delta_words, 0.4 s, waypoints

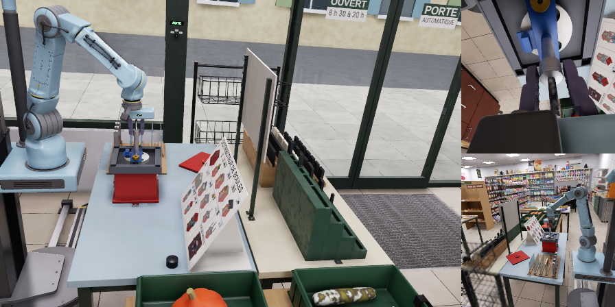R -306 568 1361, 0 100 0, 98 0 18, 28. Base. Camera 1625, 4 42 91, 100 -9 0

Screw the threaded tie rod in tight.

R right 1 tipaway 0 close 28 B500500500
